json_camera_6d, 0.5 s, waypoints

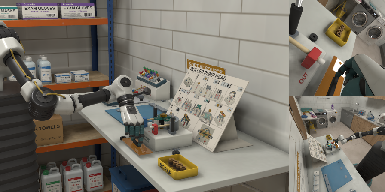R -30 171 1462, 0 97 24, 42 22 -88, 28, tips 15 17 124, 15 76 125, 6 44 69, -10 40 62, -21 40 56. Base. Camera 554, 0 -97 -24
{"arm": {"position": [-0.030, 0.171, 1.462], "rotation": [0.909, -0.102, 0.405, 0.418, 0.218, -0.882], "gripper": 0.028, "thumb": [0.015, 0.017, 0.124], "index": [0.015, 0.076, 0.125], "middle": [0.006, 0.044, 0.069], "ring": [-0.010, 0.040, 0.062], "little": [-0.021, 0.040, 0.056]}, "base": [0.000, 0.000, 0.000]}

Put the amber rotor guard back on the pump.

{"arm": {"position": [0.005, 0.063, 1.447], "rotation": [0.770, -0.156, 0.619, 0.638, 0.183, -0.748], "gripper": 0.013, "thumb": [0.016, 0.034, 0.121], "index": [0.017, 0.058, 0.122], "middle": [0.006, 0.044, 0.064], "ring": [-0.010, 0.041, 0.057], "little": [-0.021, 0.040, 0.053]}, "base": [0.000, 0.000, 0.000]}
